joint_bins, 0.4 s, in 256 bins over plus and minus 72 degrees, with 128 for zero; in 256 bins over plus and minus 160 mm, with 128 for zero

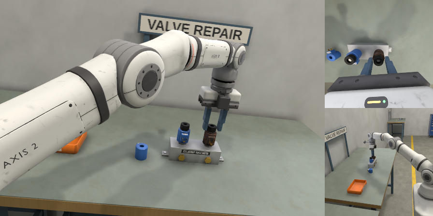R joints 42 64 31 1 86 133, 616 -500 120, 0 1 -100, 8 -100 -1, 36. Torso joints 485. Base. Camera -51 -286 443, 92 -7 -38, -3 -99 12

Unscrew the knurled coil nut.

128 128 128 127 128 174 0 128 128 128 128
